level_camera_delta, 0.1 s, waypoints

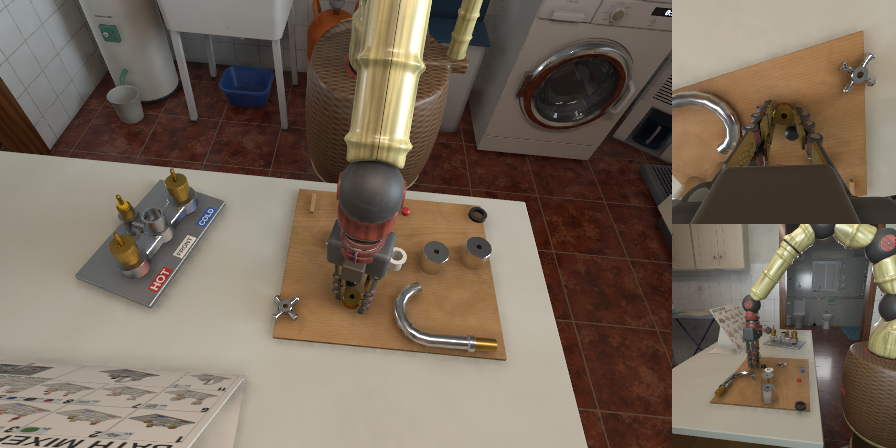R 63 650 335, 0 100 1, -95 0 31, 30. Camera 686, 4 80 60, 100 -5 0

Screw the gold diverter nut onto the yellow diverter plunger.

R495485500500500500489
